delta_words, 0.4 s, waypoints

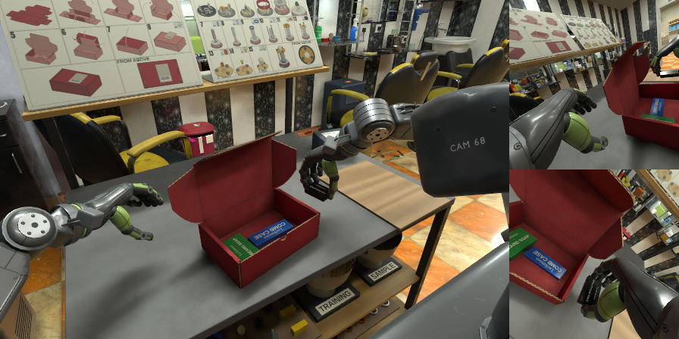R 143 393 601, 1 100 -1, -63 1 78, 55, tips 15 12 125, 21 81 125, 4 82 125, -13 76 122, -27 78 109. L -223 373 476, 47 80 38, -5 46 -89, 60, tips 15 -9 124, 21 -84 125, 4 -84 125, -13 -85 122, -27 -83 111. Base. Camera 1366, -2 49 87, 100 3 0

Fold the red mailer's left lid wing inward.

R left 88 down 7 near 46 tipaway 0 close 14t500513499i500492500m500494499r500501500l500500500 L near 1 cw 1 open 1t500500500i500500500m500500500r500500500l499496499 B500500500
